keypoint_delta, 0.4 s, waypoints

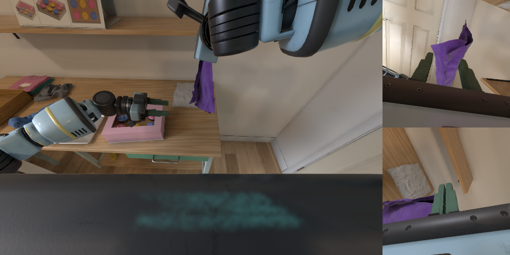R 26 127 428, -18 34 92, 20 -91 37, 2. L -103 355 376, 97 20 11, -11 0 99, 50. Base. Head 0 52. Camera 574, 0 79 62, 100 0 0

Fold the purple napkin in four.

R495500509500503499501495502 L523494455469501554503501563 E500500
